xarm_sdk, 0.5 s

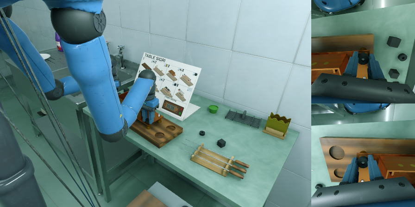R 460 -112 83, 0 0 -100, -3 100 0, 27. L 512 169 83, 0 0 -100, 41 91 0, 27. Base. Camera -246 -651 704, 70 49 -51, 57 -82 0
right.set_servo_cartesian([460.4, -112.2, 82.8, -179.9, 0.1, -178.5])
right.set_gripper_position(241)
left.set_servo_cartesian([511.6, 169.0, 82.9, -179.9, 0.0, 155.6])
left.set_gripper_position(240)
base.move(0.0, 0.0, 0.0)

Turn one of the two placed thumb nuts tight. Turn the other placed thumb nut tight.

right.set_servo_cartesian([459.2, -112.5, 83.4, -179.9, 0.1, -239.5])
right.set_gripper_position(140)
left.set_servo_cartesian([511.9, 169.0, 82.7, -179.9, 0.0, 95.8])
left.set_gripper_position(137)
base.move(-0.1, 0.0, 0.0)
